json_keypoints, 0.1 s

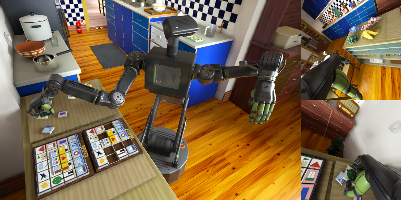R 543 -526 143, 0 -1 -100, 43 -90 1, 27, tips 16 18 107, 16 76 108, 7 45 63, -10 43 56, -22 42 51. L 327 431 310, 0 0 -100, -100 0 0, 96, tips 15 12 123, 21 -106 124, 4 -106 125, -13 -107 122, -28 -104 102. Base. Camera 1016 185 813, -75 -23 -62, -32 95 4
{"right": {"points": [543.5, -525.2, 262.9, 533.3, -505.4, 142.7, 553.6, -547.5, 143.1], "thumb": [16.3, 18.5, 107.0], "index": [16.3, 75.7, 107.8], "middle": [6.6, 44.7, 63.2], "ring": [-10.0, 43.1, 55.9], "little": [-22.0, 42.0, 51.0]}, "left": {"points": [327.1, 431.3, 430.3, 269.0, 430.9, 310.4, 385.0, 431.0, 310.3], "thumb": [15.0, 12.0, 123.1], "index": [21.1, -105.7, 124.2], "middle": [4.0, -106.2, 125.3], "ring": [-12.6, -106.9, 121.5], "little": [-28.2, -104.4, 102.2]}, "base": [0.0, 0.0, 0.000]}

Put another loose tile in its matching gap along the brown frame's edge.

{"right": {"points": [557.0, -498.9, 263.2, 548.1, -487.4, 143.1, 566.1, -513.0, 143.4], "thumb": [16.7, 30.5, 104.0], "index": [18.2, 64.0, 103.3], "middle": [6.6, 44.8, 63.2], "ring": [-10.1, 43.3, 55.7], "little": [-21.6, 42.1, 51.1]}, "left": {"points": [326.8, 431.2, 430.4, 268.9, 430.9, 310.4, 384.9, 431.0, 310.4]}, "base": [0.0, -0.1, 0.000]}
